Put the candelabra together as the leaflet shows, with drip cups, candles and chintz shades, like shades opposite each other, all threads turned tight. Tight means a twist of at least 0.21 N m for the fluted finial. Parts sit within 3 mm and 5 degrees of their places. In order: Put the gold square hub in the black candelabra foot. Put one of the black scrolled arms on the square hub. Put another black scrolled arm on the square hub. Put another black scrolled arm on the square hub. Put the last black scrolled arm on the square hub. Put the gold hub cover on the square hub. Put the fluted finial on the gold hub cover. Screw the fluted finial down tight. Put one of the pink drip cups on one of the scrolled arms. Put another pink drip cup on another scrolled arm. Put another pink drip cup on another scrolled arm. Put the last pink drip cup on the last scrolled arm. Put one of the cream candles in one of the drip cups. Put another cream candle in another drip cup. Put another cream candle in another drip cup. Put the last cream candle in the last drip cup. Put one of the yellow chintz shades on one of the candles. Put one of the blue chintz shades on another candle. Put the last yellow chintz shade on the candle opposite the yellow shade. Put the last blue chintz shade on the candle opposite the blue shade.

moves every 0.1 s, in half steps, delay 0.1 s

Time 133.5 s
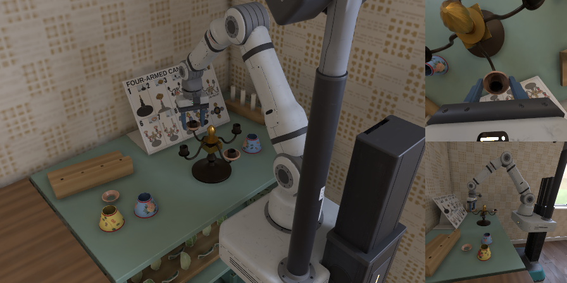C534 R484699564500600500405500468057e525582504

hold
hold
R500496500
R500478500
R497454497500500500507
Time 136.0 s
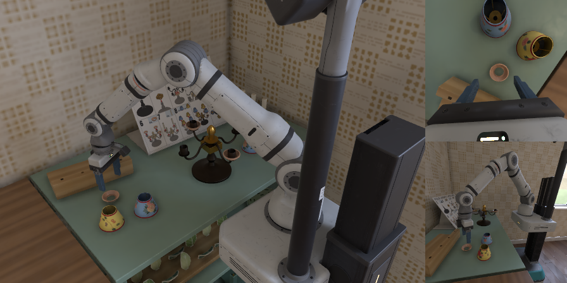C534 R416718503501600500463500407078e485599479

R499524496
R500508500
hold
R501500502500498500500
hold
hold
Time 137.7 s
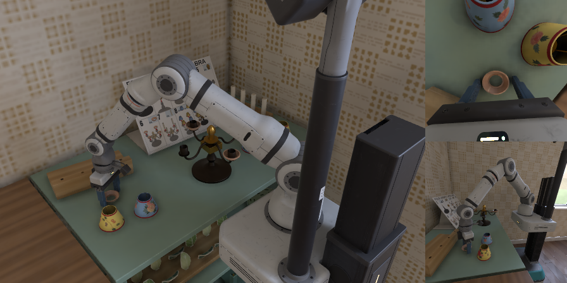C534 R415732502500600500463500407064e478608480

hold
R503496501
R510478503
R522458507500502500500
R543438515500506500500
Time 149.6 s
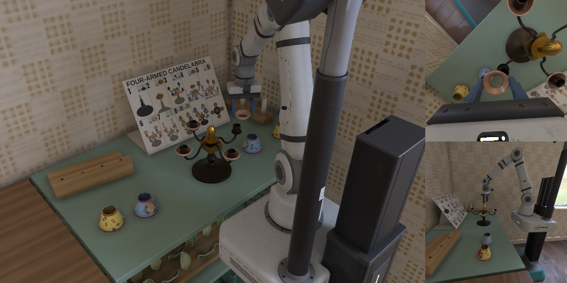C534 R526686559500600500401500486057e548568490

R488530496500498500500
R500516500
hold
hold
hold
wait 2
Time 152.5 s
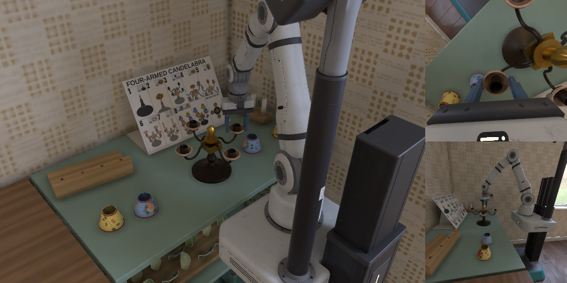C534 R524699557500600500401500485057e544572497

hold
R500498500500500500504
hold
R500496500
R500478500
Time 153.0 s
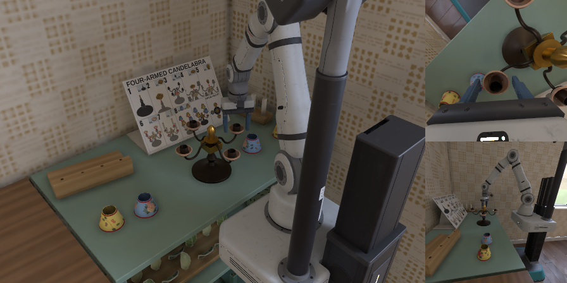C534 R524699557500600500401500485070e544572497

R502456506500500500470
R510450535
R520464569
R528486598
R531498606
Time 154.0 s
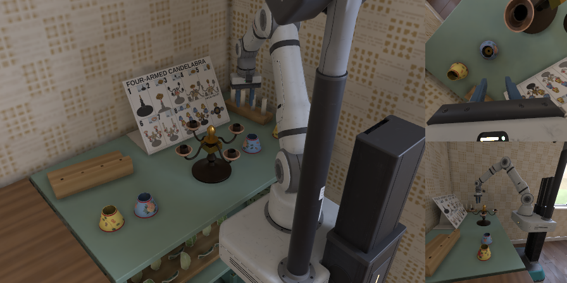C534 R534691593500600499401500486040e548582514

R531508608502502499500
R531506608502502499500
R531506608
R531508608500502500500
R531512606
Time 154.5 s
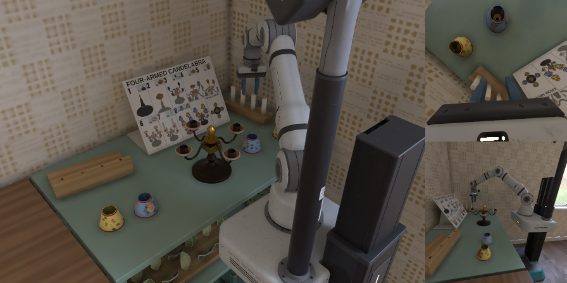C534 R541693621500600499401500487040e550600532

R527518596502502499500
R523524583
R515530556
R509530531
R502518512
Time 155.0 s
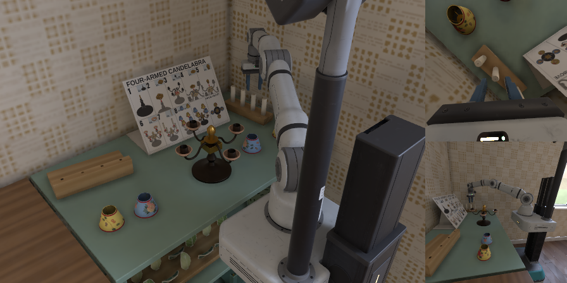C534 R547700640500600499401500488040e553630548

hold
hold
hold
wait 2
R501514502500502500500
R501530502501502502493
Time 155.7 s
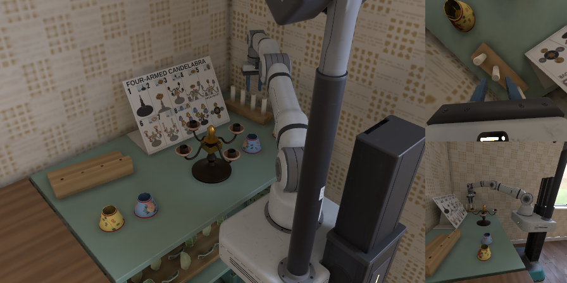C534 R547701641500600499401500489040e553634549

R501548502
R501550502
R500544500
R500530500
R499516498
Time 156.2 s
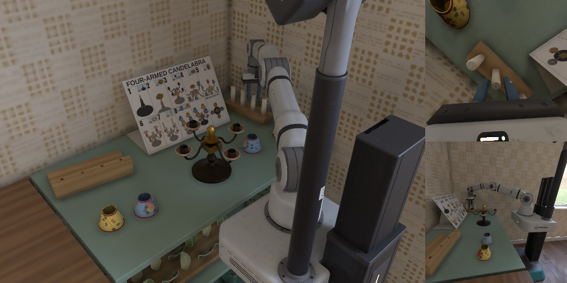C534 R547712642499600499401499489033e553638550

hold
hold
R500498500500500500482
hold
hold
hold
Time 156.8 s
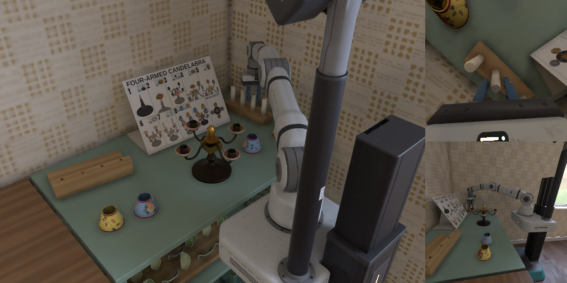C534 R547713642499600499401499489028e553638550

hold
hold
R500496500
R500484500
R500468500
R502452499
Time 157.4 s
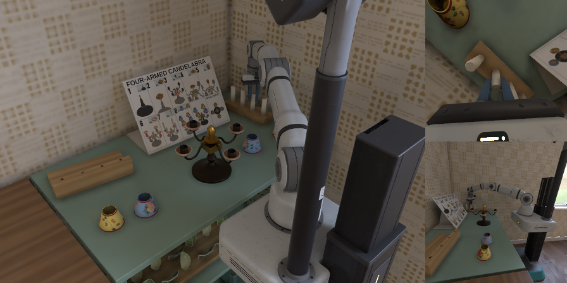C534 R547710642499600499401499489020e553637550

R501446496
R493442473
R483440445500498500500
R475440416500492500500
R471446400500488500500
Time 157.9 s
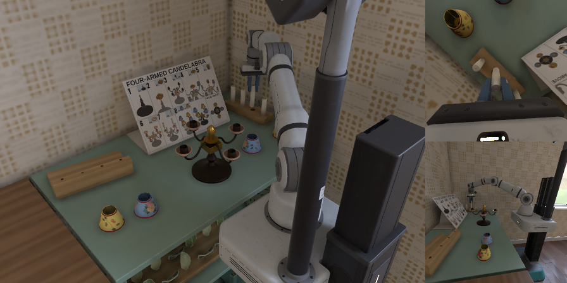C534 R545698635499600500401499488020e553623546

R471452393497486499500
R470454390497486499500
R468456390498486501500
R469458392498486501500
R469456392498484501500
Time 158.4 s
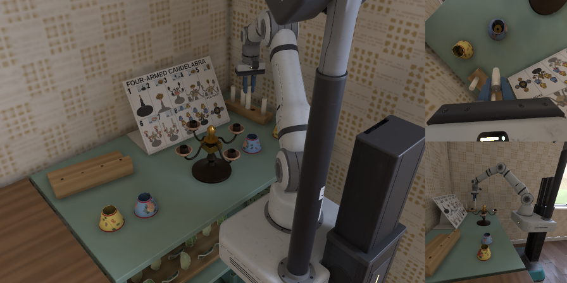C534 R538686608499600500403499477020e550592526

R469456392498484501500
R468456390500486500500
R469456392500486500500
R469456392497486499500
R469458394497486499500
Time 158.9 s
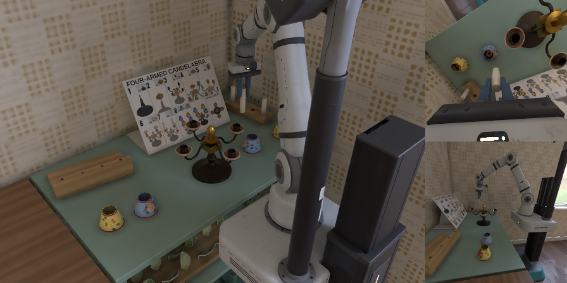C534 R529674578500600500407500463020e549571498

R468466397498488501500
R471478404498492501500
R481500433498496501500
R489516462
R495518487
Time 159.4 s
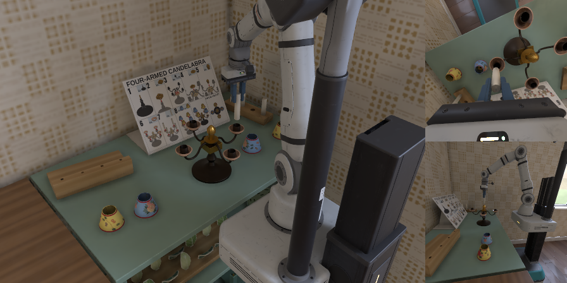C534 R524671558500600500410500457020e550565482

hold
hold
hold
hold
R500502500
R502506499
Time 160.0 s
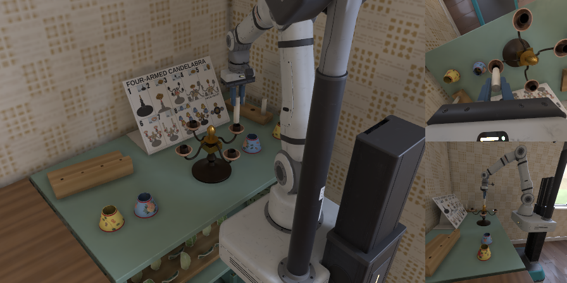C534 R524672558500600499410499457020e550565483

R503510497
R502512499
R500512500
R500512500
R500510500
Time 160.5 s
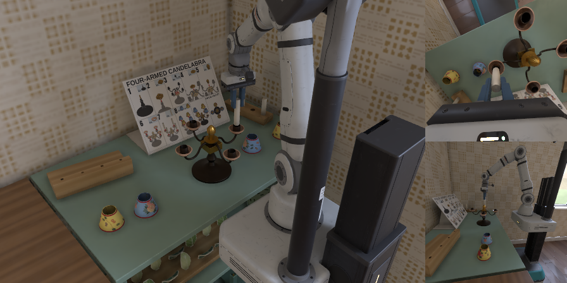C534 R524674558500600499410499457020e549565484

R500510500
R500510500
R500512500
R500512500
R500512500
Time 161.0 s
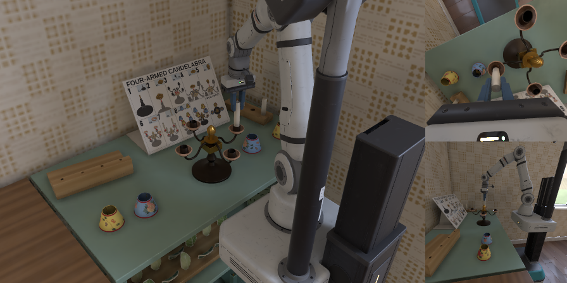C534 R524677558500600499410499457020e549566485

R500510500
R500510500
R500512500
R500512500
R500510500
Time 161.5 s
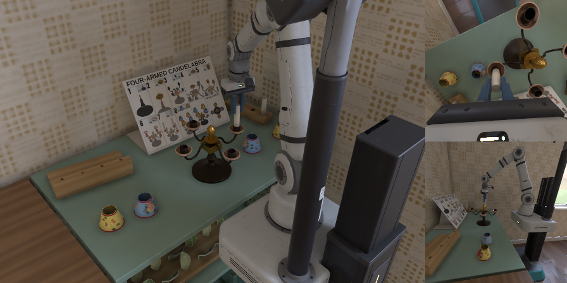C534 R524680558500600499410499457020e548567487

R500506500
hold
R500500500
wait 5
R500500500500500500510
R500500500500500500514
hold
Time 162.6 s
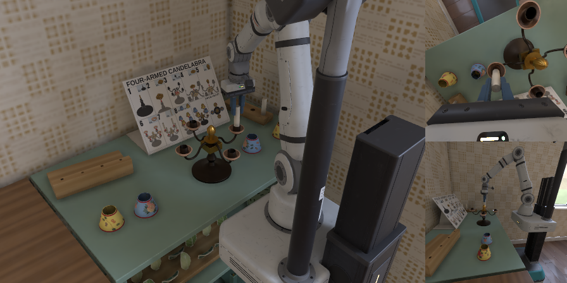C534 R524681558500600499410499457022e548567487

hold
hold
R500494500
R500472500
R501448504500500500507
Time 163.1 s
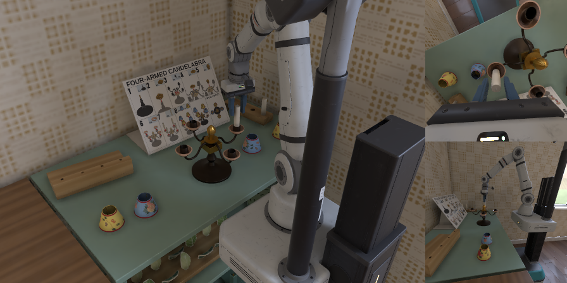C534 R524681558500600499410499457034e548567487

R506436530503502501500
R511442562
R514476595507506502500
R515512611510510503500
R517536617513512506500
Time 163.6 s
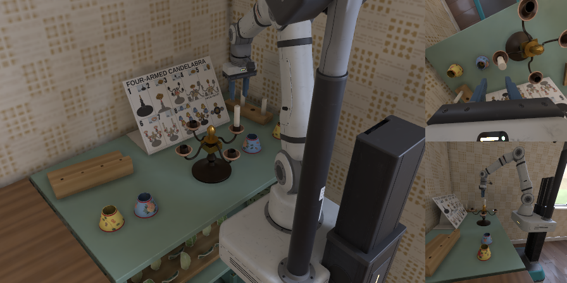C534 R526669571498600503408500460041e549569492

R518542619515512505500
R518542619517512505500
R517542617517512505500
R518542619517512505500
R520542618516512503500
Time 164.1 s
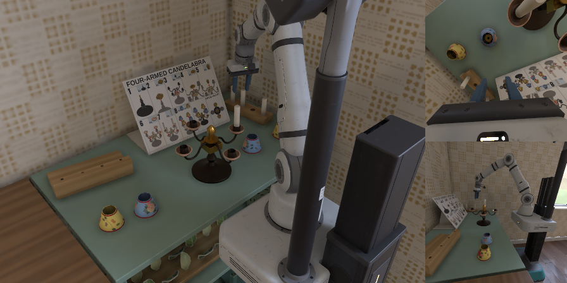C534 R529678598495599513405499469041e549578508

R518542619516512503500
R518542619516512503500
R517544617517512505500
R517544615516512503500
R517548609513510502500
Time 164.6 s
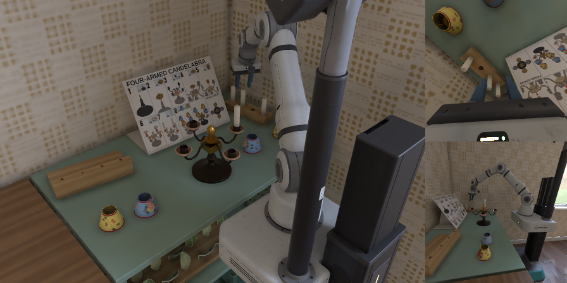C534 R534689627494596526402500478041e549594527

R513552597511508500500
R507550569
R504540541504502501500
R502522518
hold
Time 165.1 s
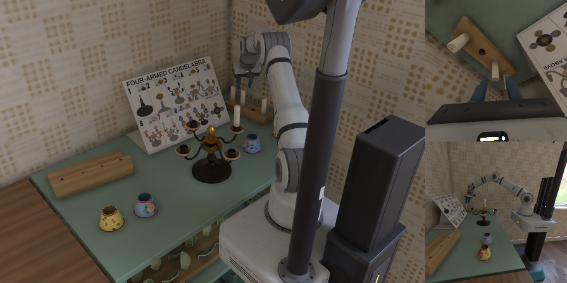C534 R536700647495595532401500484041e549614541

hold
hold
R498514507
R498528513500502500493
R498544518
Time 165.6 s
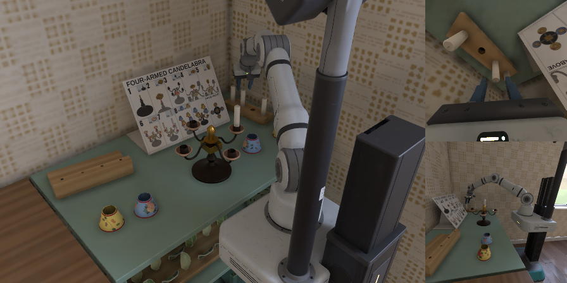C534 R536704649495594533401500484041e549617543

R498546518
R498540513
R498530511503500501500
R499516504
hold
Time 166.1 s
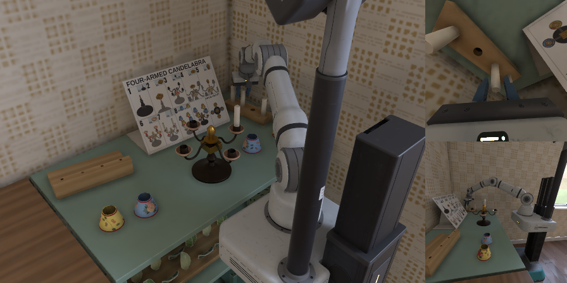C534 R536713653495594534401500485034e549625546

hold
R500498500500500500482
hold
hold
R500500500
hold
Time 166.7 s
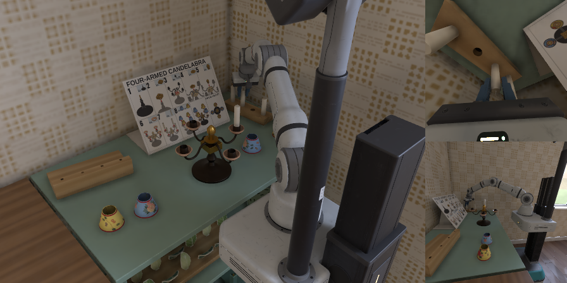C534 R536713653494594534401500485020e549625546

hold
R500498500
R500484500
R500468500
R500452500
R498446494
R486442471500498500500
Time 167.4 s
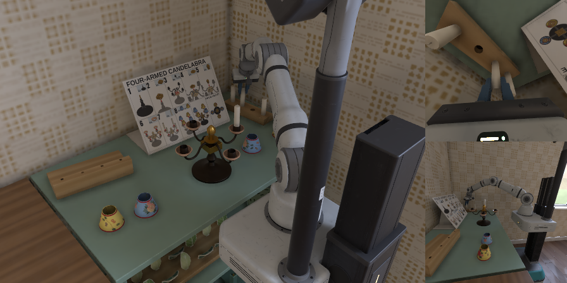C534 R536706653494594534401500485019e549621544

R473442440
R460448415500494500500
R454458404498492501500
R452466400497488499500
R452468398497486499500
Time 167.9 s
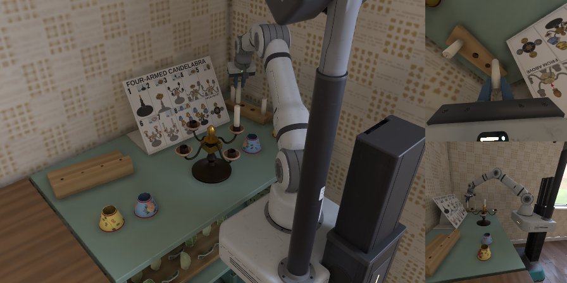C534 R528694635493594534402500481019e546598530

R451468396500486500500
R451468396498484501500
R452466398498484501500
R450466399498484501500
R450468399500484500500
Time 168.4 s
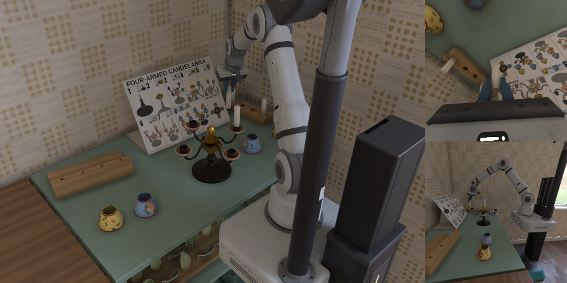C534 R517687612489594532405500469019e543584515

R452468398500484500500
R451468396498484501500
R452466398498484501500
R450468399498482501500
R450468399500482500500
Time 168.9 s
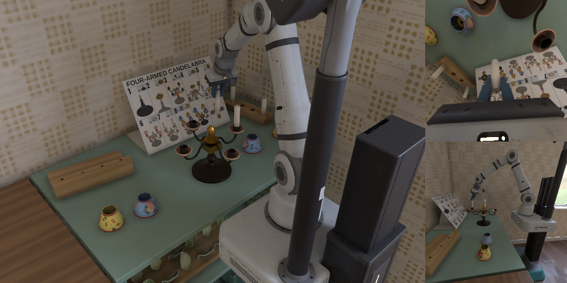C534 R505679586485594531410500456019e542572496

R451468396500484500500
R452466398500484500500
R452466398498484501500
R450468399498484501500
R449468397498484501500
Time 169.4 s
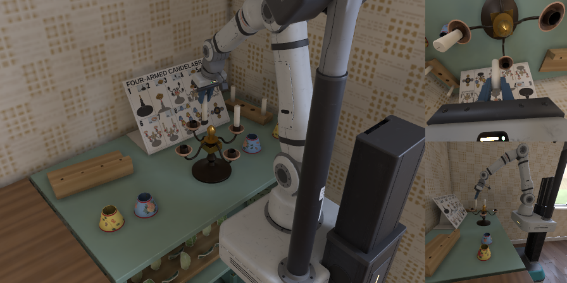C534 R493670561481594529417500444019e545564477

R449468397498484501500
R452470398498486501500
R452480400498488501500
R456506410500490500500
R464534426
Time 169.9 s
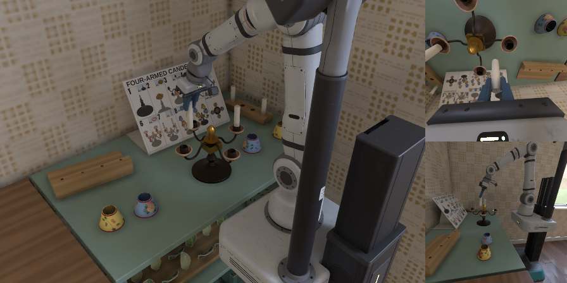C534 R480663533477594526425500433019e551561461

R477546457
R490540482498498501500
R497522497
hold
hold
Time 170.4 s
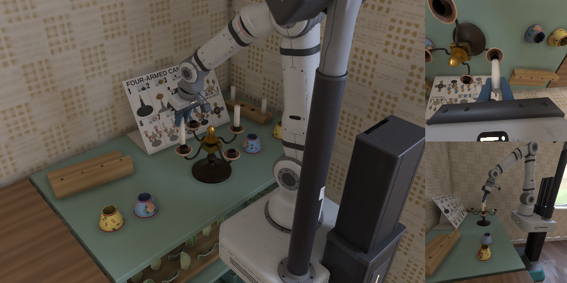C534 R476671525477594525427500432019e548561462

hold
R500500500
R502502499
R506504498
R508508497
R506510498
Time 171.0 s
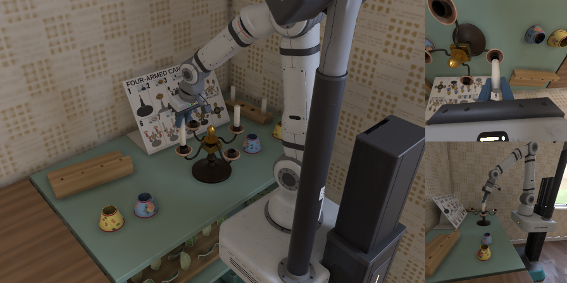C534 R477672525477594525427500432019e548561462

R502510499
R500510500
R500512500
R500512500
R500512500
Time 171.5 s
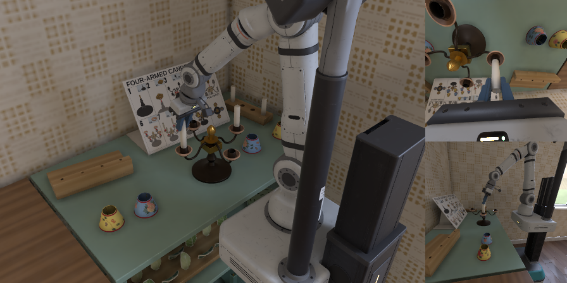C534 R477675524477594525427500432019e547561463

R502510499
R502512499
R500512500
R500512500
R500510500
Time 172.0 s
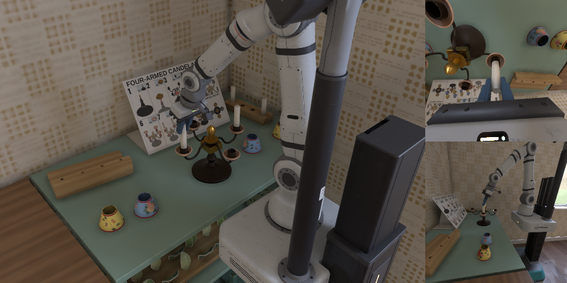C534 R477678524476594525427500432019e546562465

R502510499
R500510500
R500512500
hold
hold
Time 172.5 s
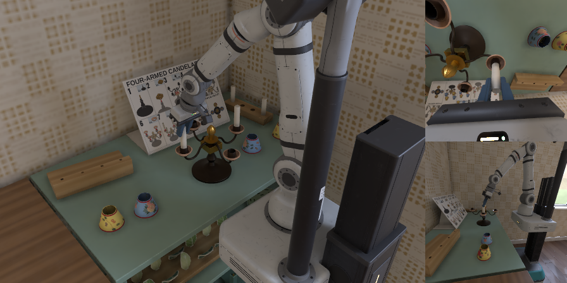C534 R477681524477594525427500432019e544562466

hold
R500500500500500500510
R500500500500500500514
hold
hold
hold
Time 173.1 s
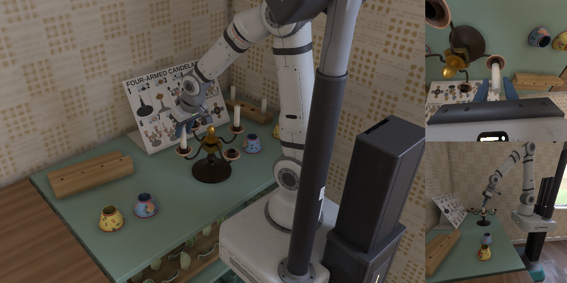C534 R477681524476594525427500432033e544562466

R502496499
R506476494
R514452491500500500507
R530434508500502500500
R545434537499504498500
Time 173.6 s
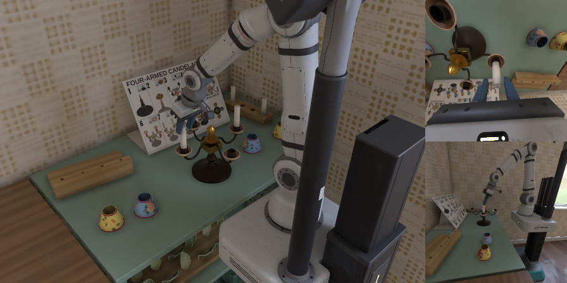C534 R479675523476594525427500432037e547561463

R558462569497508497500
R566494587494512496500
R571518594494516496500
R572524596494518494500
R571526594494520494500
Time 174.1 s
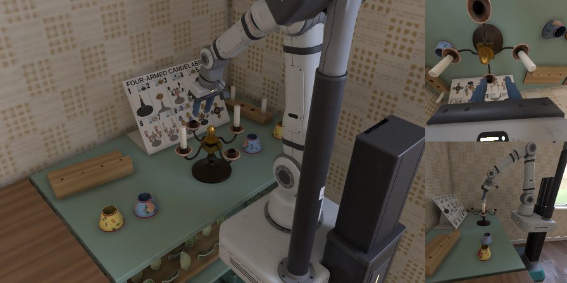C534 R494670542481595523421499439040e551561464

R572526596493520492500
R572528596493522492500
R571526594492522494500
R571526594492522494500
R571526594492520494500
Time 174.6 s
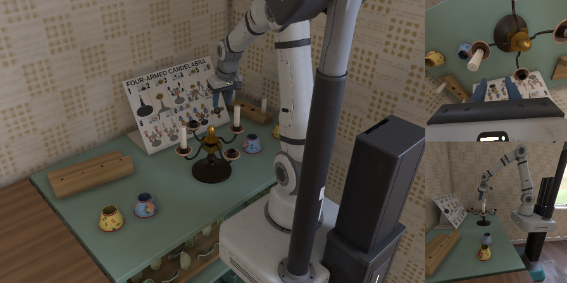C534 R513677568490598518411499455040e547566486

R570526592492520494500
R570526592492520494500
R570524592492520496500
R568524593492520496500
R568524593490520497500
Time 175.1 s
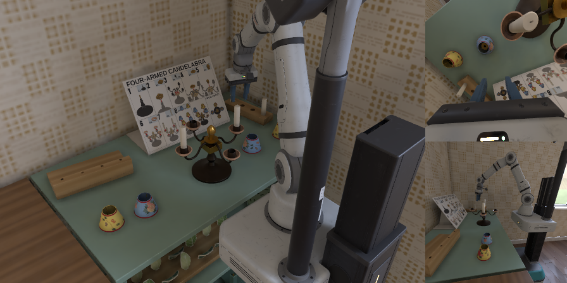C534 R530683591496599511404500471040e549576506

R568526593490520497500
R570526592490520497500
R570524592492520496500
R568524591493520498500
R565528590493516498500
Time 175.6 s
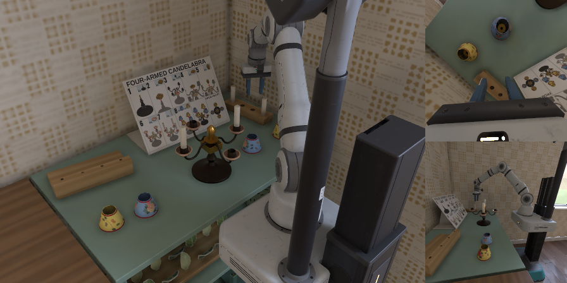C534 R546689612500600504401500486040e553589523

R561534585496512499500
R554540576497508499500
R539540552
R523538528
R508522510
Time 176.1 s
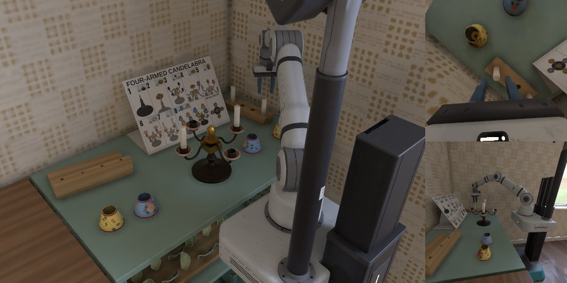C534 R559698630500600499400500494040e559611540

hold
hold
hold
hold
R496516501
R493532505498500501493
